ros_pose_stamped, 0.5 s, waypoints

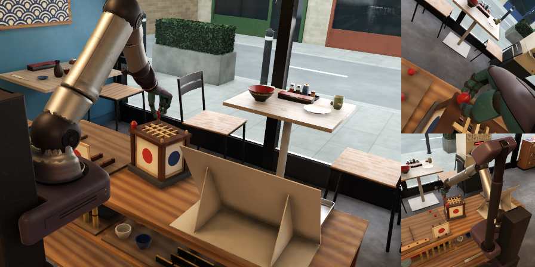R 641 165 1053, 0 0 -100, 100 -7 0, 13, tips 14 33 123, 24 63 125, 6 60 124, -10 42 56, -22 42 51. Base. Camera -459 -744 1580, 77 50 -39, 56 -83 5
pose: {position: {x: 0.6408, y: 0.1653, z: 1.0526}, orientation: {x: 0.731, y: 0.682, z: -0.001, w: 0.000}}
gripper: {position: 0.0131}
thumb: {thumb_x: 0.0143, thumb_y: 0.0334, thumb_z: 0.1235}
index: {index_x: 0.0240, index_y: 0.0634, index_z: 0.1253}
middle: {middle_x: 0.0063, middle_y: 0.0597, middle_z: 0.1245}
ring: {ring_x: -0.0103, ring_y: 0.0418, ring_z: 0.0562}
little: {little_x: -0.0218, little_y: 0.0418, little_z: 0.0511}
base: {forward: 0.0000, left: 0.0000, turn_left: 0.000}

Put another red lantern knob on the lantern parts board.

pose: {position: {x: 0.6497, y: 0.1869, z: 1.0751}, orientation: {x: 0.731, y: 0.682, z: 0.001, w: 0.001}}
gripper: {position: 0.0126}
thumb: {thumb_x: 0.0143, thumb_y: 0.0345, thumb_z: 0.1235}
index: {index_x: 0.0240, index_y: 0.0630, index_z: 0.1252}
middle: {middle_x: 0.0068, middle_y: 0.0597, middle_z: 0.1245}
ring: {ring_x: -0.0101, ring_y: 0.0417, ring_z: 0.0563}
little: {little_x: -0.0211, little_y: 0.0409, little_z: 0.0517}
base: {forward: -0.0001, left: 0.0003, turn_left: 0.000}
